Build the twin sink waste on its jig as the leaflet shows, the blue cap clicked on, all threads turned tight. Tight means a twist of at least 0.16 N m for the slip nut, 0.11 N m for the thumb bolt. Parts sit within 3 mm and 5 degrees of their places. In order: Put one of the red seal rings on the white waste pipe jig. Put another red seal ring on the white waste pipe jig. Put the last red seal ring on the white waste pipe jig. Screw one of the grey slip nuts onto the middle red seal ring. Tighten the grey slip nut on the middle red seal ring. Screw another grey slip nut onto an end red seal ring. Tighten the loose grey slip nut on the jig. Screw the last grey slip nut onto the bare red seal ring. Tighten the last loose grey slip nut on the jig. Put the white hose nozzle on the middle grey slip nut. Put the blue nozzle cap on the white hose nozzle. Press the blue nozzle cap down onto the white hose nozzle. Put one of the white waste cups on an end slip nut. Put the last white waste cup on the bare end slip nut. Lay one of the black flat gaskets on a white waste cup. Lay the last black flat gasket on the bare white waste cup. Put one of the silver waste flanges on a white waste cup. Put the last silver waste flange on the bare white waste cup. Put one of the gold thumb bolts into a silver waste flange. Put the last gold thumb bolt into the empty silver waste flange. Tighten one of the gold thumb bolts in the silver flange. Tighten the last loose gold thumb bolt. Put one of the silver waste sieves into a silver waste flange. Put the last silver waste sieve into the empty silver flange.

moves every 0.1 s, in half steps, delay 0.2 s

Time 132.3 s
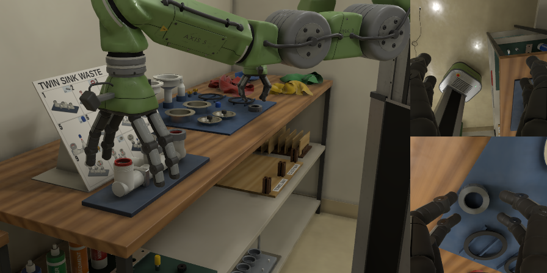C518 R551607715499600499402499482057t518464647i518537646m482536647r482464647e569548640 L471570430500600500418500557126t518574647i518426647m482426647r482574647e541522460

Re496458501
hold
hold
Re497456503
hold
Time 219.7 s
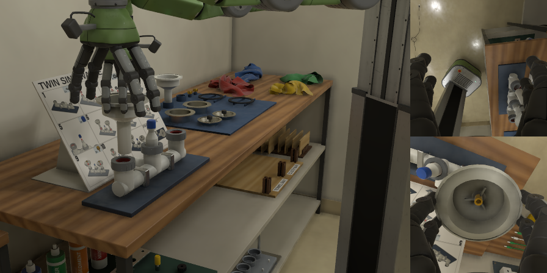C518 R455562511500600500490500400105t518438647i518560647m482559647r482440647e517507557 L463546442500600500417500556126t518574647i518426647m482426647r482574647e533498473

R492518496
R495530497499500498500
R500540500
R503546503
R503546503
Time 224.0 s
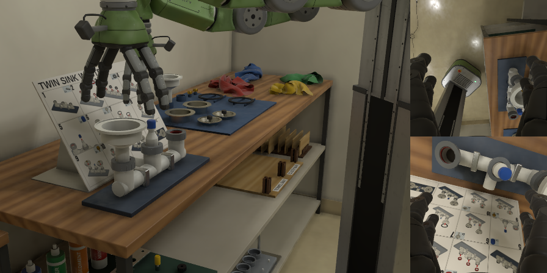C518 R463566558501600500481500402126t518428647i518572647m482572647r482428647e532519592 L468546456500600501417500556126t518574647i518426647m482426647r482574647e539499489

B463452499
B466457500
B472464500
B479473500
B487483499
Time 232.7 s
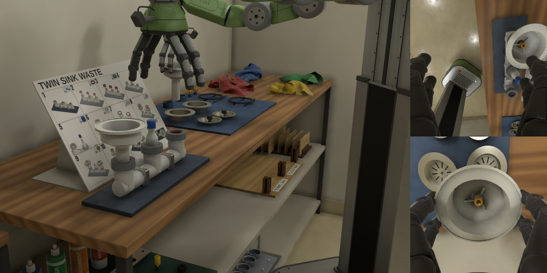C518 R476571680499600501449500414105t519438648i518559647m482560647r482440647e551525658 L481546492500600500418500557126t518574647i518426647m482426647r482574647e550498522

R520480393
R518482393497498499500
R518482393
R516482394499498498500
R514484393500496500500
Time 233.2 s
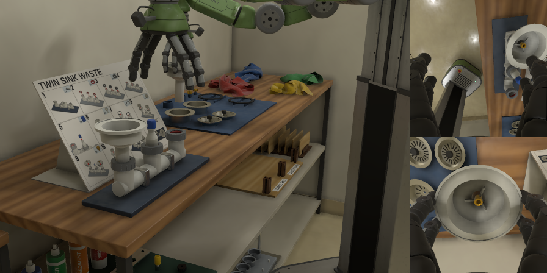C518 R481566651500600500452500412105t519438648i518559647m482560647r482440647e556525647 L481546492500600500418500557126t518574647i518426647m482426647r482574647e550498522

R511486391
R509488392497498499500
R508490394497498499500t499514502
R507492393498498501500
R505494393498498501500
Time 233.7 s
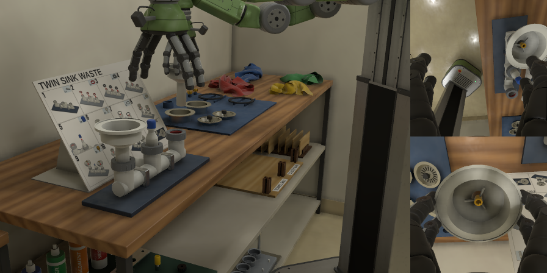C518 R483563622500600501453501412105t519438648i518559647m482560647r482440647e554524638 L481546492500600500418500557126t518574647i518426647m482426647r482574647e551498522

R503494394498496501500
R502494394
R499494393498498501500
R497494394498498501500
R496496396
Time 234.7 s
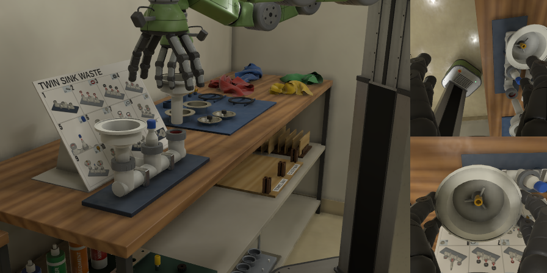C518 R482561567500600501456501410105t518438648i518559647m482560647r482440647e542519611 L481546491500600500418500557126t518574647i518426647m482426647r482574647e551498522

hold
hold
hold
hold
R501500504
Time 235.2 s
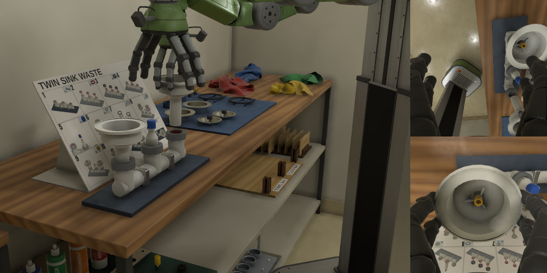C518 R482561566500600500456500410105t518438648i518559647m482560647r482440647e542519611 L481546492500600500418500557126t518574647i518426647m482426647r482574647e551498522

R501500508
R502500508
hold
hold
hold
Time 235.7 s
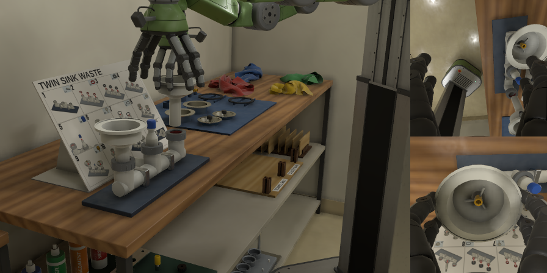C518 R482562566500600500456500410105t518438648i518559647m482560647r482440647e542520611 L481546491500600500418500557126t518574647i518426647m482426647r482574647e551498522

R500508500499500498500
R500522500498500494500
R499536503
R501542502
R503546503
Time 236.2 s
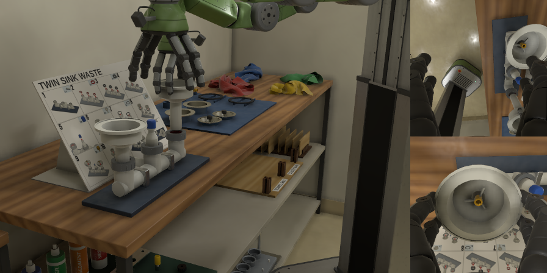C518 R481567566503600499456501410105t518438648i518559647m482560647r482440647e541521611 L481546491500600500418500557126t518574647i518426647m482426647r482574647e551498522

R503544503
R503534503
R503522503t500510502i500481502m500482502r500520502
R501510502t500503501i500494501m500494501r500507501
Rt500499500i500501500m500501500r500499500
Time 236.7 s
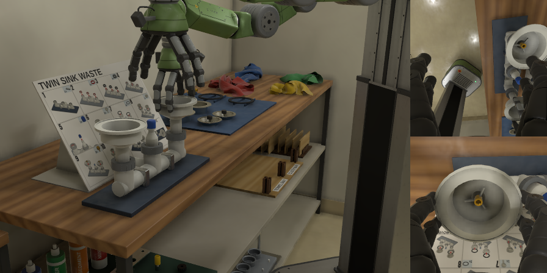C518 R481577566503600499456501410106t518438648i518559647m482560647r482440647e542525612 L481546491500600500418500557126t518574647i518426647m482426647r482574647e551498522

R503500503t500499500i500501500m500501500r500499500
Rt500499500i500501500m500501500r500499500 L503498503
Rt500498500i500502500m500502500r500499500
Rt500495500i500507501m500506501r500494501
Rt500494499i500509500m500509500r500491500
Rm500506500r500494500
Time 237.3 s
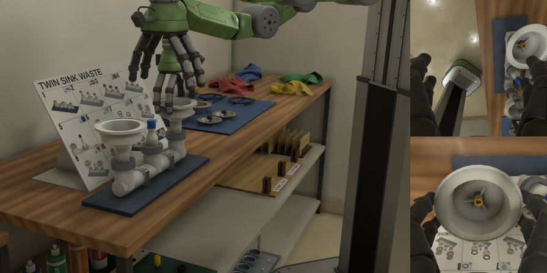C518 R481578566503600499456500410113t518434647i518563647m482564647r482437647e542525612 L481546491500600500418500557126t518574647i518426647m482426647r482574647e551498522

Rm500502499
hold
hold
hold
hold
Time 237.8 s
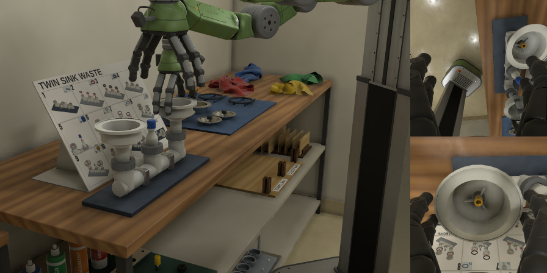C518 R481578566503600499456500410126t518428646i518572647m482572647r482428647e542525612 L481546491500600500418500557126t518574647i518426647m482426647r482574647e551498522

hold
Ri500501500m500501500r500499500
Rt500499500i500502500m500502500r500498500
Rt500498500i500503500m500503500r500497500
Rt500498500
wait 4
R502484508
R502466520t500504500i500497500m500497500r500503500
R503454549t500509500i500491500m500491500r500508500
R504452578500504500500t500512500i500489500m500488500r500512500
R507462599500508500500t500511500i500489500m500489500r500511500
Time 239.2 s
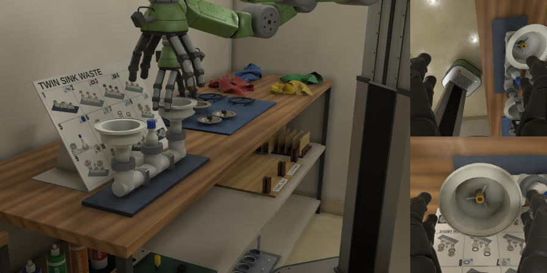C518 R481573569502600499456500410126t518429647i518572647m482572647r482428647e543525615 L481546491500600500418500557126t518574647i518426647m482426647r482574647e551498522

R508476609500510500500t500507500i500489500m500489500r500511500
R512490614502512499500t500505500i500489500m500489500r500511500
R514500613502514499500t500504500i500489500m500489500r500511500
R515514611501514497500t500506500i500489500m500489500r500511500
R514522609501512497500t500507500i500489496m500489495r500511496
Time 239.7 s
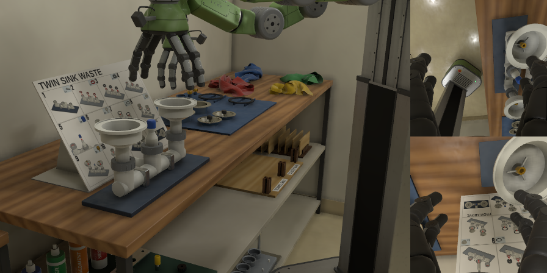C518 R483566593501600498450499413097t518442647i518556647m482555647r482444647e548528626 L481546492500600500418500557126t518574647i518426647m482426647r482574647e551498522

R519528610502512499500t500508500i500489492m500489491r500511491
R522528608502514499500t500508499i500488486m500488485r500512485
R524528606502512499500t500509495i500489487m500489488r500511487
R524528606502512499500t500509492i500489491m500489492r500511492
R528528605502514499500t500509489i500490496m500489497r500511497
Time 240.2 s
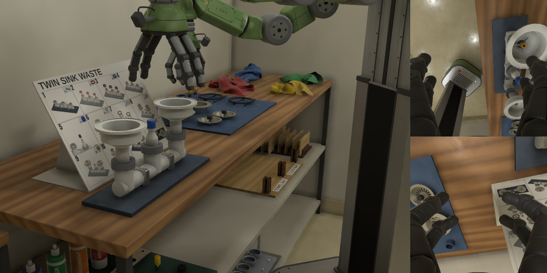C518 R488572625501600498439499421064t518455646i518535636m482534635r482466635e560535642 L481546492500600500418500557126t518574647i518426647m482426647r482574647e551498522

R530528604503514501500t500512488i500494499m500495499r500505499
R531528603503512501500t500510492i500495500m500495500r500505500
R533528603502512499500t500508496i500495500m500496500r500504500
R536528604502512499500t500506499
R537528602502514499500t500505500
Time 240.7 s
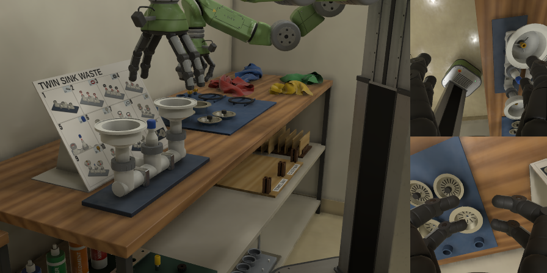C518 R495580653501600498430499429036t518471631i518523630m482523630r482477630e570540649 L481546492500600500418500557126t518574647i518426647m482426647r482574647e551498522

R541528600504514499500i500501500m500501500r500499500
R542526598502512499500t500504499i500497499m500497499r500503499
R544528597502512499500t500502500i500500501m500499500r500501500
R544528597503512501500t500502499i500497499m500497499r500503499
R546526597503514501500t500505498i500492497m500492497r500508497
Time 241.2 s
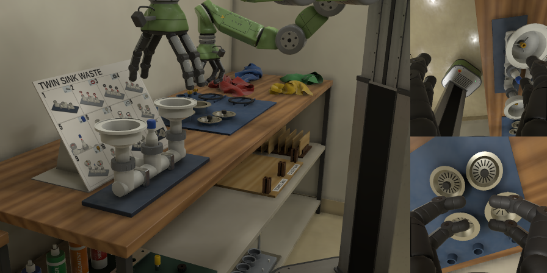C518 R506588680501600498422499438025t518478630i518520630m482520630r482480630e576543654 L481546492500600500418500557126t518574647i518426647m482426647r482574647e550498522

R550526595502514499500t500501500i500501500m500501501r500499501
R552526595502512499500
R554528594502512499500
R556526593504512499500t500499501i500502501
R557526591504514499500
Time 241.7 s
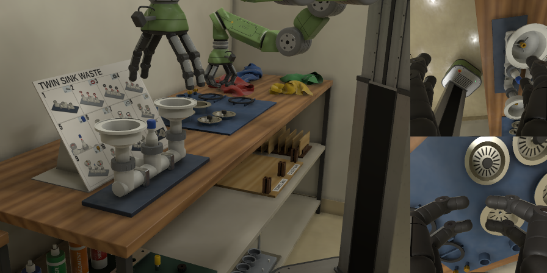C518 R518595704500600498415499447021t518481630i518518630m482518630r482482630e577545657 L481546492500600500418500557126t518574647i518426647m482426647r482574647e550498522

R558526588503512501500
R560526588503512501500
R563526589502512499500
R564526587502510499500
R565526584502508499500
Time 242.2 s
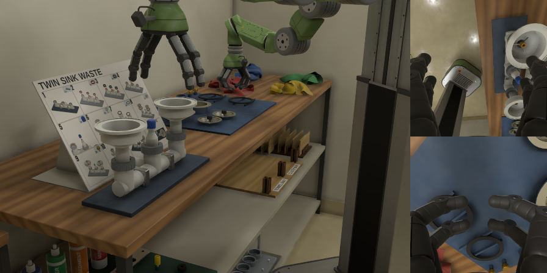C518 R535603731500600499409499458024t518480631i518520631m482520631r482480631e577545668 L481546492500600500418500557126t518574647i518426647m482426647r482574647e550498522

R561524577
R546518559
R531510536
R516502516
R505500503
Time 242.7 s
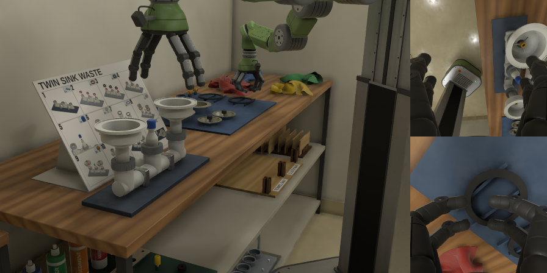C518 R549610749500600499407499462024t518480631i518520631m482520631r482480631e578543678 L481545492500600500418500557126t518574647i518426647m482426647r482574647e550498522

hold
hold
hold
hold
Re499474498
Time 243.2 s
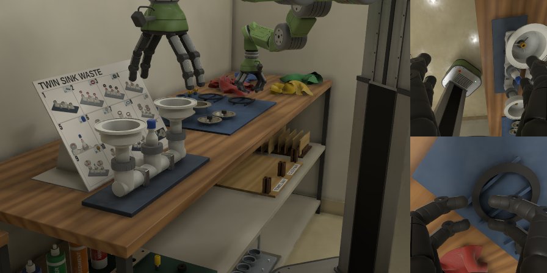C518 R551610751500600500407500462024t518480631i518520631m482520631r482480631e578543680 L481546492500600500418500557126t518574647i518426647m482426647r482574647e550498522

R503496497
hold
R501498497
hold
hold
R504506499
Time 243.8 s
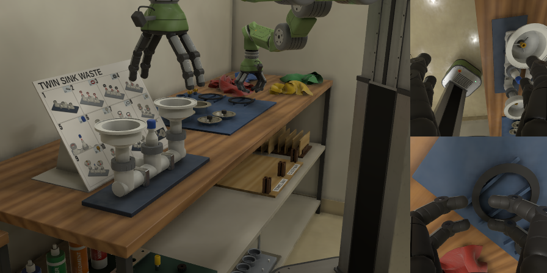C518 R551610751500600500407500462024t518480631i518520631m482520631r482480631e578543679 L481546492500600500418500557126t518574647i518426647m482426647r482574647e550498522

R506516498
R506528498
R504536499t500504500i500497500m500497500r500503500
R503532497t500506500i500495500m500495500r500505500
R503522497i500495500m500495500r500505500
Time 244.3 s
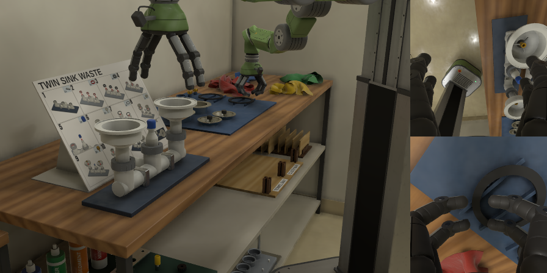C518 R551616751500600499407500462023t518481631i518520631m482519631r482480631e578544680 L481546492500600500418500557126t518574647i518426647m482426647r482574647e550498522

R502510499t500503500i500495500m500495500r500505500
Rt500502500i500495500m500495500r500505500
Rt500503500i500496501m500495500r500505500
Rt500499500i500500501m500495500r500502500
Rt500500499i500498499m500497498r500503498
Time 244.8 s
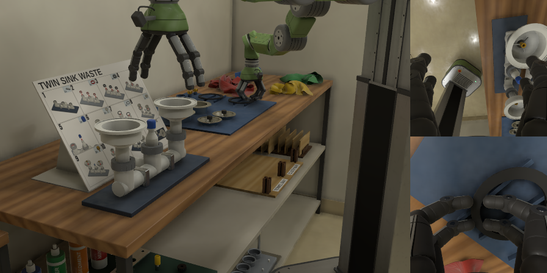C518 R551619751500600500407500462011t518486631i518513631m482513631r482487631e578544680 L481546492500600500418500557126t518574647i518426647m482426647r482574647e550498522

Rt500502497i500495496m500495496r500505496
Ri500495497
Rt500502499r500505497
R501496497m500496498r500505498
R500486494
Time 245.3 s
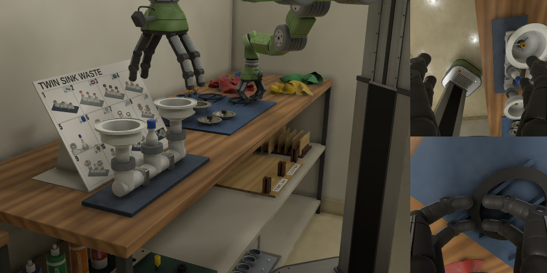C518 R551619751500600500407500462011t518486630i518512630m482512630r482487630e578544680 L481546492500600500418500557126t518574647i518426647m482426647r482574647e550498522

R493472483
R473466456500494500500
R456468428500486500500
R448468412500478500500
R446468406500472500500
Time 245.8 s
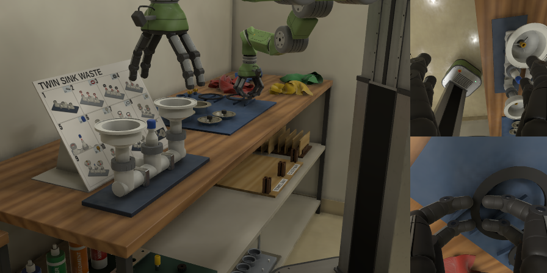C518 R545613742500600500409500458011t518486630i518512630m482512630r482487630e578546672 L481545492500600500418500557126t518574647i518426647m482426647r482574647e550498522

R446468406498468501500
R449468407498468501500
R449468407498468501500
R451470407498468501500
R450468405498468501500
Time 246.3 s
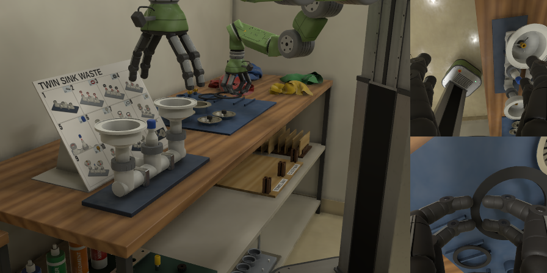C518 R531604717501600501425501434010t518486630i518512630m482512630r482487630e581547658 L481546492500600500418500557126t518574647i518426647m482426647r482574647e550498522

R450468405498468501500
R452468404498466501500
R454468403498466501500
R454468403498468501500
R456468403496468501500
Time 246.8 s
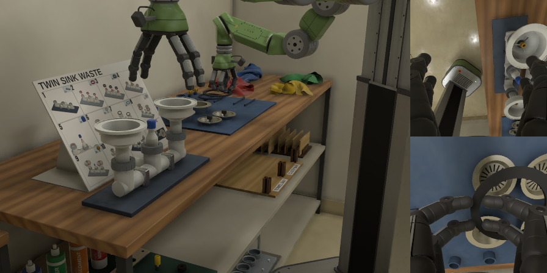C518 R517596691501600501448501414010t518486630i518512630m482512630r482487630e582546652 L481546492500600500418500557126t518574647i518426647m482426647r482574647e550498522

R456468403496468501500
R458468402498468501500
R458468402498468501500
R460468402498468501500
R462468401498468501500
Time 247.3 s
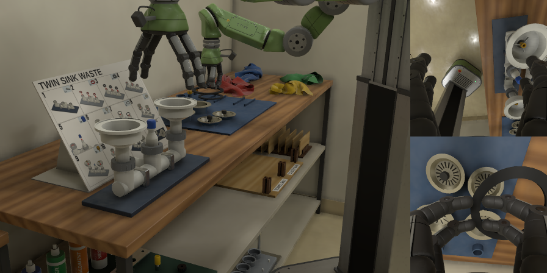C518 R505588665500600501476501403010t518486630i518512630m482512630r482487630e578543649 L481546492500600500418500557126t518574647i518426647m482426647r482574647e550498522

R462468401498466501500
R464468400498466501500
R464466400498468501500
R465466400498468501500
R467468399498468501500
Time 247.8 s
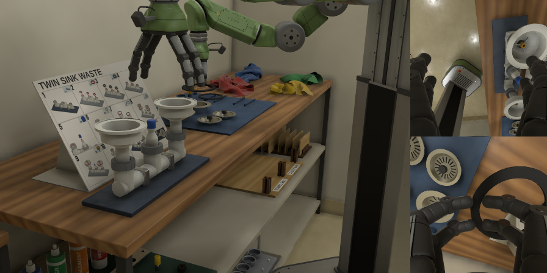C518 R494579638500600501506501400010t518486630i518512630m482512630r482487630e568538645 L481546492500600500418500557126t518574647i518426647m482426647r482574647e550498522

R469470397496468501500
R469470399498468501500
R469476399498468501500
R470480396498468501500
R472488395498470501500
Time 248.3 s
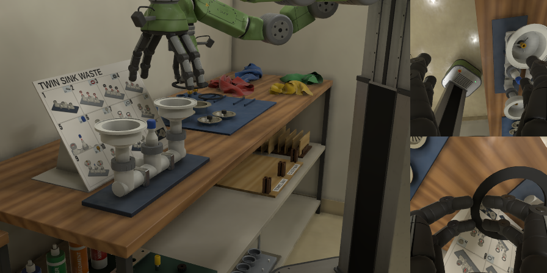C518 R485572610501600501536500407010t518486630i518512630m482512630r482487630e554531634 L481546492500600500418500557126t518574647i518426647m482426647r482574647e551498522

R472494395499472503500
R475500397499478503500
R477502404496488501500
R483502428496494501500
R490502455
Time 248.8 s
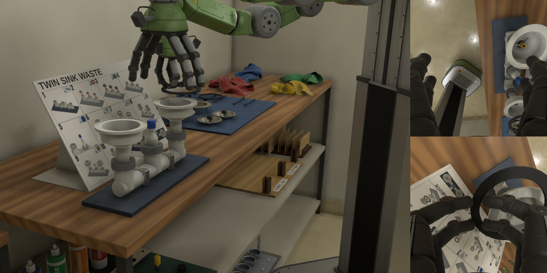C518 R477571581501600501556500417010t518486630i518512630m482512630r482487630e542525619 L481546491500600500418500557126t518574647i518426647m482426647r482574647e551498522

R498502480
R501500497
hold
hold
hold
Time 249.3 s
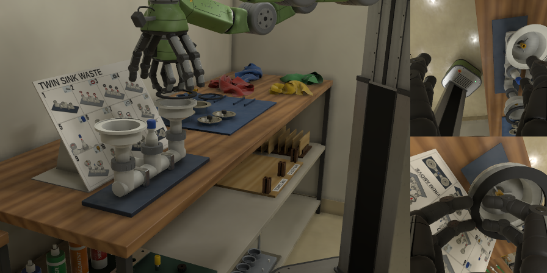C518 R476572575500600500556500417010t518486630i518512630m482512630r482487630e540523616 L481546492500600500418500557126t518574647i518426647m482426647r482574647e551498522

hold
R501498504
R500498506
hold
hold
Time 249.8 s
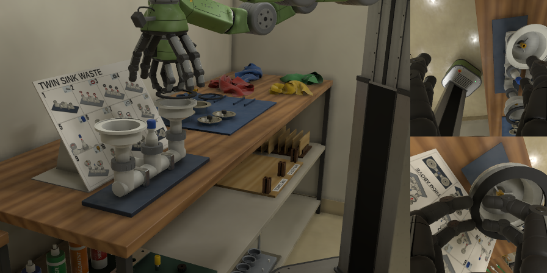C518 R475572575500600500556500417010t518486630i518512630m482512630r482487630e540523616 L481546491500600500418500557126t518574647i518426647m482426647r482574647e551498522

hold
R501508502505500503500
R499518503508500504500
R499518503505500503500
R501514504
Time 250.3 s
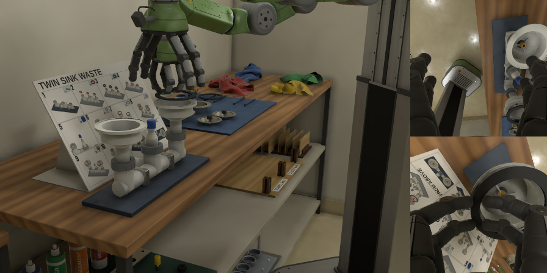C518 R475574575499600503556503417010t518486630i518512630m482512630r482487630e540523615 L481546492500600500418500557126t518574647i518426647m482426647r482574647e551498522

R504508501
R506504498
R504502501497500499500
R503502501495500497500i500497498m500497498r500504498
Rt500501500i500499500m500499500r500501500
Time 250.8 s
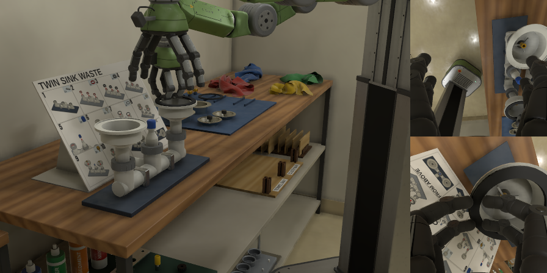C518 R475577575499600503556503417010t518486630i518512630m482512630r482487630e540524615 L481546492500600500418500557126t518574647i518426647m482426647r482574647e551498522

Rt500499500i500501500m500501500r500499500
Rt500498500m500501500
R503500503t500497500i500502500m500502500r500498500
Rt500497500i500503500m500503500r500497500
Rt500496500i500505500m500505500r500495500
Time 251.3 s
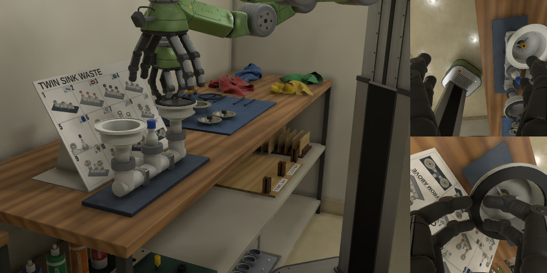C518 R475577575500600501556501417013t518484630i518513630m482513631r482486630e540524615 L481546492500600500418500557126t518574647i518426647m482426647r482574647e551498522

Rt500498500m500504500r500495500
Rm500502500r500497500
Ri500501500r500499500
hold
hold
hold
